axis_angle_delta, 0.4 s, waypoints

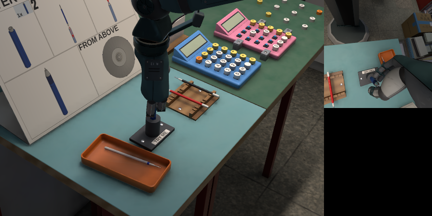R 549 106 116, 38 -47 -80, -50 62 -60, 26, tips 15 26 124, 22 67 125, 4 67 125. Camera 70 752 735, 45 -63 -63, -79 -61 5

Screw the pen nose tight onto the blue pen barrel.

position: 0.1 -0.2 0.0; rotation: 0.00 0.00 1.00 45.8; gripper: 2.5; thumb: 0.0 0.1 0.1; index: 0.0 0.0 0.0; middle: 0.0 -0.1 0.0
